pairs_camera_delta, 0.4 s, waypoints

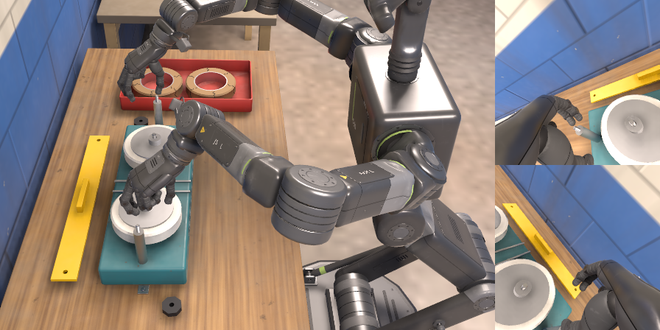R -262 -185 1429, -3 74 68, -93 23 -29, 53, tips 15 12 124, 24 81 125, 6 81 126, -10 40 66, -21 39 60. L -197 78 1149, -4 73 68, 93 -22 29, 54, tips 15 -13 124, 24 -81 125, 6 -81 125, -10 -40 66, -21 -39 59. Base. Camera 1851, 4 -73 -68

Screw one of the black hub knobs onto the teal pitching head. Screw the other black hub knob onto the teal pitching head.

R: position x=-28 y=-16 z=+86 rotation rx=+0.1 ry=-0.6 rz=-0.1 thumb thumb_x=+0 thumb_y=-1 thumb_z=+0 index index_x=+0 index_y=+0 index_z=+0 middle middle_x=+0 middle_y=+0 middle_z=+0 little little_x=+0 little_y=+0 little_z=+0 | L: position x=+27 y=+84 z=-26 rotation rx=-0.1 ry=+0.1 rz=-0.1 grip=+1 thumb thumb_x=+0 thumb_y=+0 thumb_z=+0 index index_x=+0 index_y=+0 index_z=+0 middle middle_x=+0 middle_y=+0 middle_z=+0 ring ring_x=+0 ring_y=+0 ring_z=+0 little little_x=+0 little_y=+0 little_z=+0 | base forward=+0 left=+0 turn_left=+0.0
